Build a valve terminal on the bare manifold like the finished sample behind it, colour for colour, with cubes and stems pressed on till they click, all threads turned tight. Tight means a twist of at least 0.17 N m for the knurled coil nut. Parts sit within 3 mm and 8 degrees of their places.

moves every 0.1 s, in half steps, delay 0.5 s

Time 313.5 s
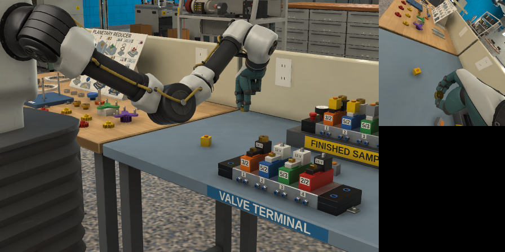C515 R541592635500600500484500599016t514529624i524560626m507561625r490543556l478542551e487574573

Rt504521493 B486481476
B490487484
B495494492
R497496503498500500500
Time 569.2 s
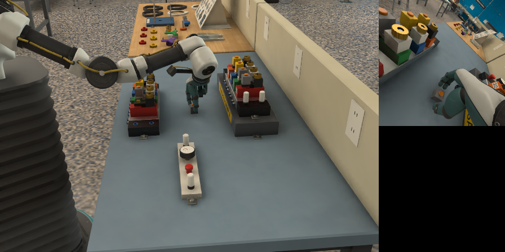C528 R500651569500600499479501598044t515517624i524576625m506576625r490540566l479539560e430603533

R496496502
Rt500505500i500496500m500495500
Rt500504500i500496500m500495500
Rt500503500i500496500m500495500
Rt500503500i500496500m500495500
Rt499504500i500496500m500495500
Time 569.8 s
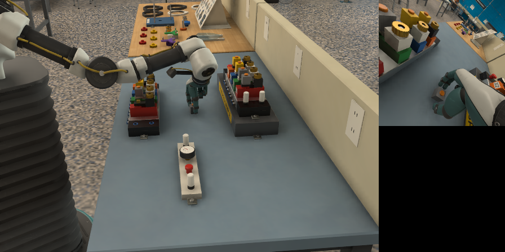C528 R500652569500600499479501598044t515517624i524576625m506576625r490540566l479539560e430603533

Ri500496500m500495500
Rt500504500i500496500m500494500
Rt500499500i500496500m500500499
Rt500502500i500501500m500498499
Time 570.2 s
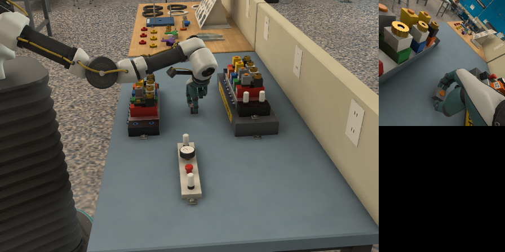C528 R500652569500600499479501598030t516524624i524569625m506568625r490540566l479539560e430603533

Rt501512497i499497499m500494497r500500498l500500499
Rt502522493i498493497m500489496r500500497l500500497
Rt502527491i498488497m500487495l501500497
Ri499488496r500500497l501501497
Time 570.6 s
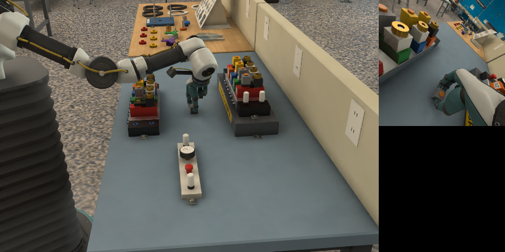C528 R500652569500600499479501598023t515526625i524565625m506563626r490540566l479539560e430603533

Rt502524492m499486494r500500497
Rr500500497l500500498
Rr500500497l500500498
hold
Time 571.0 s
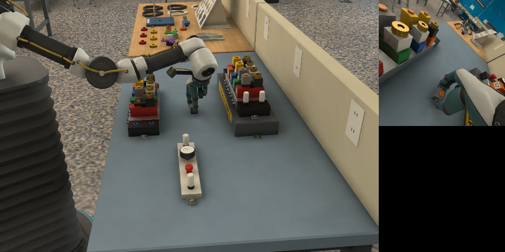C528 R500652569500600499479501598021t515527624i523564625m506563625r490540565l479539558e430603533

R496492500t502525491i498490497r500501497l500501498
R494470501
R488444499
R474420497r500501498l500501499
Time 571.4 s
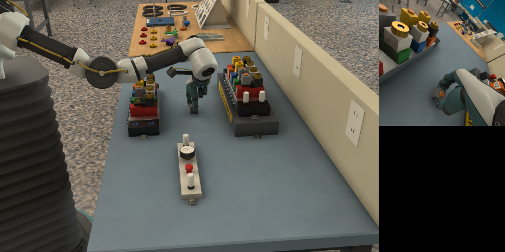C528 R500652569500600499479501598020t515528624i524563625m507563625r490540561l479540555e430603533

R455412494500498500500
R438410494
R426416493501498502500i498489496r500502499l500501499
R417426492501498502500
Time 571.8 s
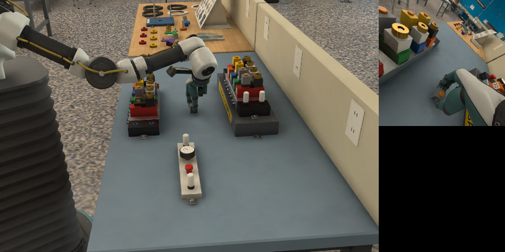C528 R500651569500600499479501598020t515528624i524564625m507563625r490541558l478540553e430604533

R408436492501496502500
R403454490501496502500
R403470490501496502500
R417486492
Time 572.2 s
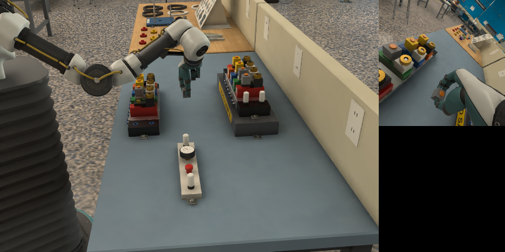C528 R492633568501600499479501598020t515528624i524564625m507563625r490542556l478541551e427607525

R438494496499498503500
R466498498
hold
hold
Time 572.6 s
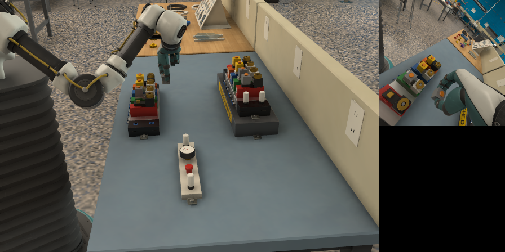C528 R474620566501600500477501597020t515528624i523564625m507563625r490543556l478542551e423610509

hold
hold
hold
B500500499
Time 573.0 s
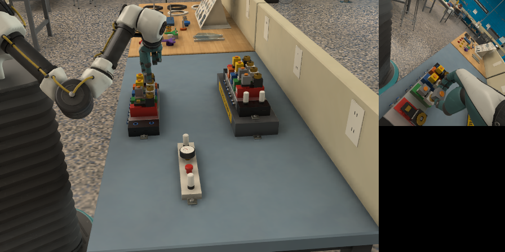C528 R461619565501600499475501597020t515528624i523564625m507563625r490543556l478542551e418609498

B499504489
B499511472
B498517456
B498520449
B498518453
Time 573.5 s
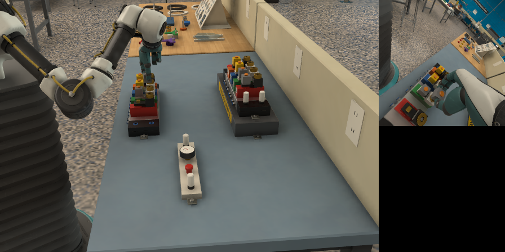C528 R461619565500600499475501597020t515528624i523564625m507563625r490543556l478542551e418609497

B498512468
B499505486
Rt501524492i499489497
hold
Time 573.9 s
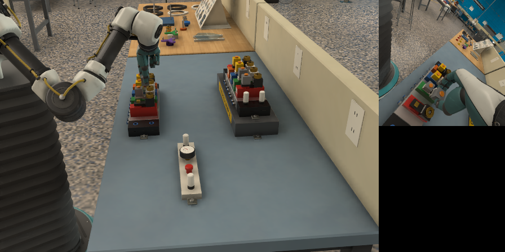C528 R459619558500600499482501598020t515528624i523564625m507563625r490543556l478542551e411609494

hold
hold
hold
hold
